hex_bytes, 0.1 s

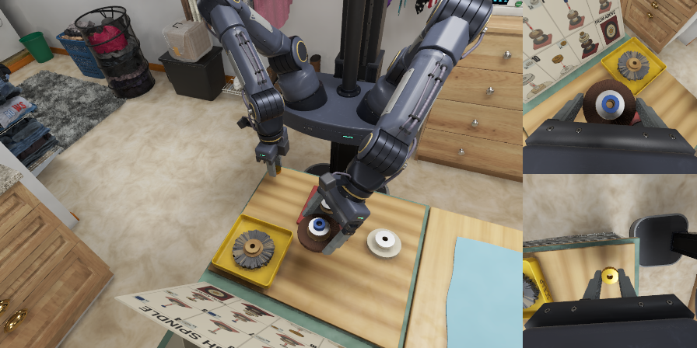R -43 683 642, 0 100 0, 44 0 90, 29. L 50 618 382, -55 82 -19, -33 0 95, 95. Base. Camera 752, -9 74 67, 99 12 0

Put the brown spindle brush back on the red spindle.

800800800800800800FDD81089A70B8008008003D2800800800
